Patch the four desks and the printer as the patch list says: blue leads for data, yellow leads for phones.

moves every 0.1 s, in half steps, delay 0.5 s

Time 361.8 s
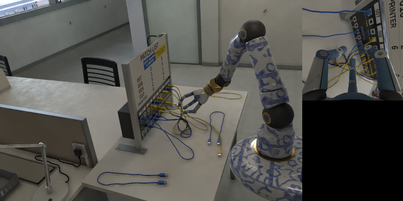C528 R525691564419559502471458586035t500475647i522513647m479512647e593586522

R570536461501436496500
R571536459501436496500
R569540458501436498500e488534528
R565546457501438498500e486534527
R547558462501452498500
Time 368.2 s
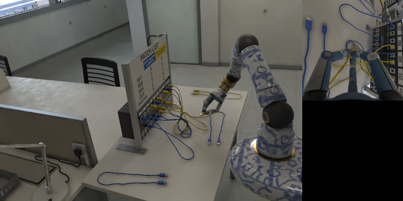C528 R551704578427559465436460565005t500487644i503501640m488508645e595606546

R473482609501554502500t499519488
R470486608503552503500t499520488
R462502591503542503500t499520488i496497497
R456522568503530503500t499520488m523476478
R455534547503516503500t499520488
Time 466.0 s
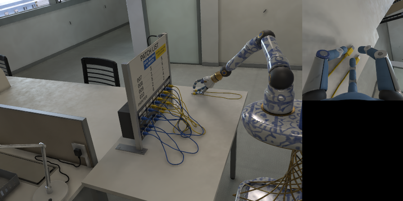C528 R555728688428562532507461592030t500477646i520512646m481511646e651631637

hold
R500508500t500504501i495497500m504497500
R500512500t500510500i490495499m509494500
R500512500t500507500i492496499m507495500
Rt500507497i488493494m510493495
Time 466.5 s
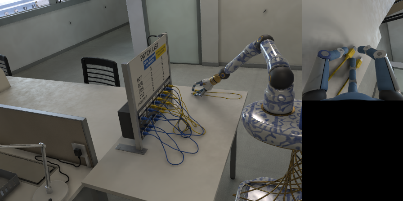C528 R554733690428561532507460592029t500479646i521511647m480512646e651639639

Rt500512492i481489487m518486486
Rt500518488i476486481m525481479
R502504501501500498500i483490487m523481481
Rt500517490i485492489
Ri487493491
Ri488493492
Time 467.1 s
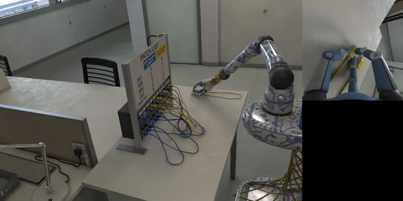C528 R554734690428561532507460592013t500487646i511506645m487511647e651639639

R500504500
Rm522481481
hold
R500500500
R500492500i488494493m522480480
R500478500
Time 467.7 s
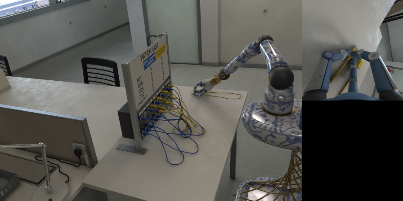C528 R554734690428561532507460591005t500488644i504502639m489510645e650639639

R500464500t500516491i492496496m520481483
R500460500t500512494i498499500m515483488
R500464500
R500478500
Rt500513493
hold
R500500500m514483487
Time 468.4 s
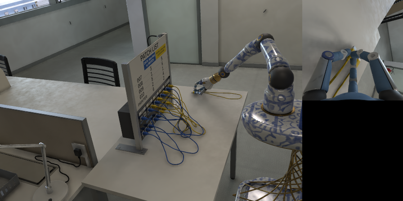C528 R554730690428562532507460591004t500487645i503501640m488509645e651636639

R501496498
R502484494
R503468489
R500450473
R492440450t499514492i499499499m515482487
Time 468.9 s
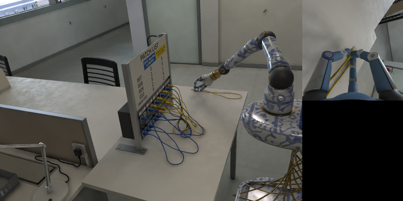C528 R554725690428562532507460591005t500487645i503501640m488509645e652633638

R481440419499500502500
R473446396501502504500t499516490i497498498m517481485
R471450387t499519488i494497496m520480482
R470452384501502502500t499521487i492495495m522478480
R464458385501502502500t499520487
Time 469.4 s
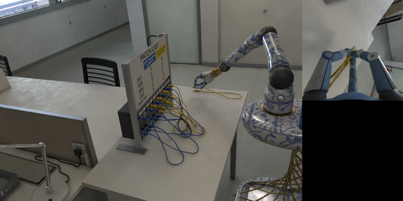C528 R554717685428561532507460591005t500486645i503501640m488508645e652625635

R456468391501502502500t499520487m522478479
R444494416503502505500t499518489i496498498m520479482
R435518447502500507500t499514492i502501501m515481487
R438530471t499514492
R446530484501500502500t499515491
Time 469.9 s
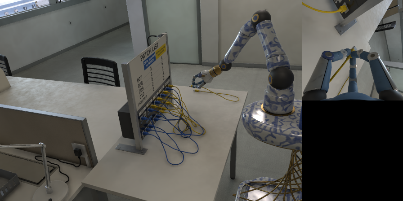C528 R548702657427559534510459591005t500487645i503501640m488508645e635599618

R454526486501500502500t499517490i498498499m518480484
R458524487501500502500t499516491i499499500m516480486
R460522488t499515491i500499500m515481486
R462522487t499515491
R464518487t499515491
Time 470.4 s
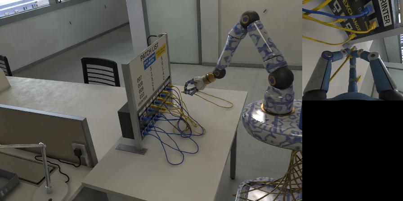C528 R532704641425556536512458590006t500487645i504502641m488508645e618596611

R468516488t500513494i491495494m518489489
R475514493
R482510497
R492506500t500515492i490494493m519486487
Rt500517491i488493491m522485485
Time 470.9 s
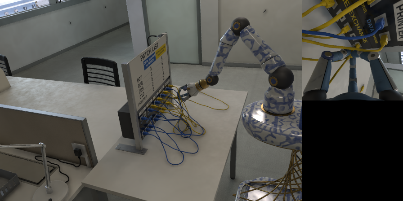C528 R521710637424554537513458590006t500487645i504502641m488508645e607603612

Rt500516491i489494492m520485486
Rt500514493i492495494m518487488
hold
R498500499
R494502500503498505500
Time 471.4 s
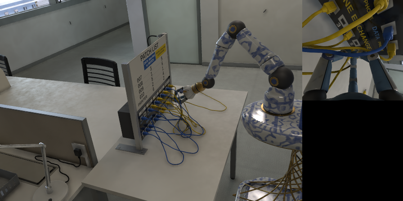C528 R516713636424554537513457590005t500487645i503502641m488510645e602607612

R490506499505496510500
R487506500507496512500
R487504500507496512500t500515492i490494494m520485487
R489502501504498507500t500514493i492495495m518486488
R491502503i492494494
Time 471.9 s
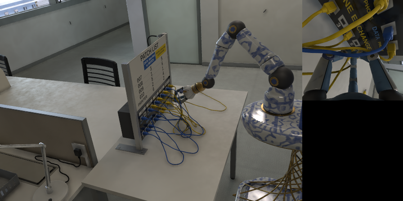C528 R516713636424554537513457589005t500487645i502502640m489510646e602607612

R489500503t500517491i489493492m521484485
R488500505t500519489i486491489m524483482
R490500505t500521487i484490487m527481479
R490500505
hold
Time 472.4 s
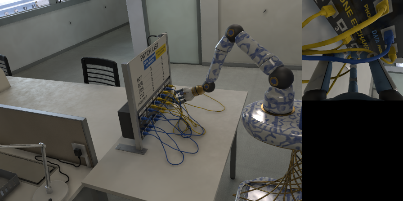C528 R513714636419545537515455588005t500487646i502502641m489510646e601613616

R491502503
hold
hold
R493502502
R496502501
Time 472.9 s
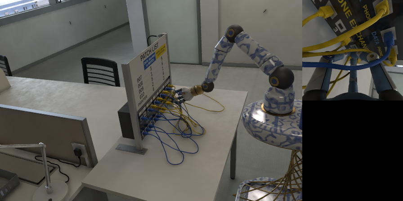C528 R512714636419545537514455588004t500488645i501501640m489510646e600613616

R498500501
R500500500
R502500501
hold
R502498501t500516492i490494493m520485486
Rt500514492i491494493m519486487
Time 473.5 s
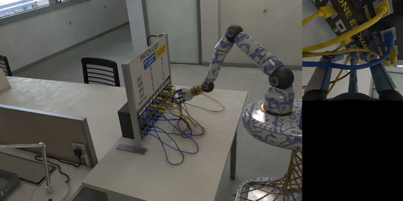C528 R512714636419545537515455588004t500488645i501502641m489510646e600613616

hold
Rt500515492i491494493
hold
R500500500503502503500
R502502499504504507500
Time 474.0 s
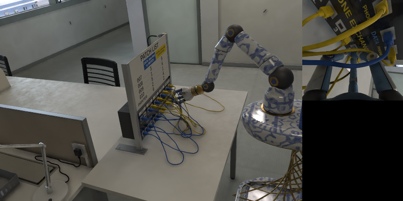C528 R512714636418545537514455588004t500488646i502502641m489510646e600613616

R502502499504504507500
R502502501502504507500
R498502501
R495502503
R493500504502500501500
R490500505
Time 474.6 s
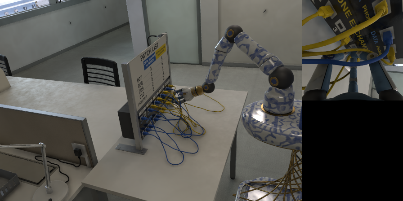C528 R513714636418542538517454587004t500487646i502502641m489510646e600614617

Rt500516491i490494493m520484486
Rt500518489i488493490m523483483
Rt500521488i486491489m525482481
Rt500522487i485491487m526481479
R493498502
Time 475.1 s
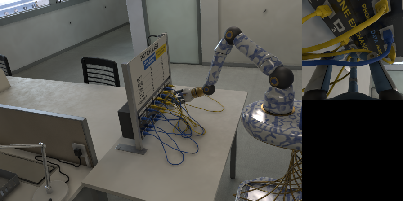C528 R512714637417539540520453586004t500488646i501501641m489510646e599616617

R490500505t500521487
R486500506
R486500506
R488500507
hold
R488500505
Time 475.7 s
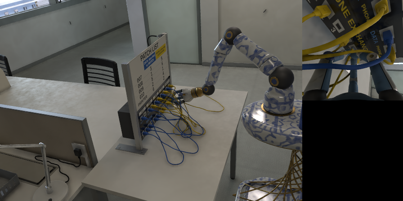C528 R511714637417539541520453586003t500488645i501501640m489510646e599616617

hold
R488500507
hold
R488502507
hold
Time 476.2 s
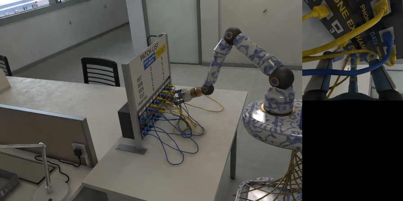C528 R511714637417539541520453586003t500488645i501501640m489510646e598616617

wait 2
R491500503i486491489m526481480
R495500503t500515492i492495494m519485486
R498502501t500503498i505502502m506493496
R500502500t500494501i514508506m496499500
R507500498499498498500t500493501i516509506m494499500
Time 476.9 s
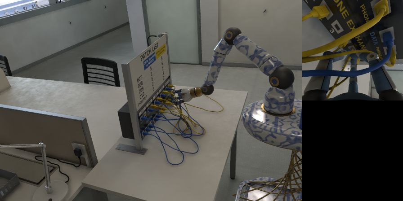C528 R510714637417539541520453586003t500488645i501501640m489510646e598616617

R514500494t500493501i516509506m493499501
R521502492497498495500t500495501i512507504m493499501
R521502492497498491500i509505502m493499501
R512502495495500490500t500499500i505503501
R504502499496500493500t500502500
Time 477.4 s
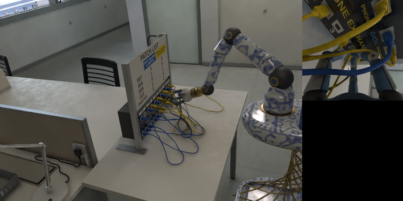C528 R511714637417539540520453586011t500485646i508505643m488511646e598616617

Ri499500500
Ri498499500m498501501
Ri497499500
Ri496498500
R499500502498500499500t500503500i496498499m502500500
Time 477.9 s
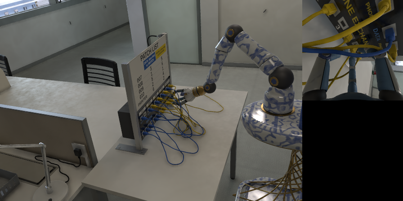C528 R515714635419545538516454587029t500479647i522513648m482509646e600613616

Rt500505500i493496499m505498500
R500500500t500506500i493496499
Rt500506500m505498500
Ri495497500m505498500
Rt500503499i497498499m504499499
Rt500508496i490494495m510495495
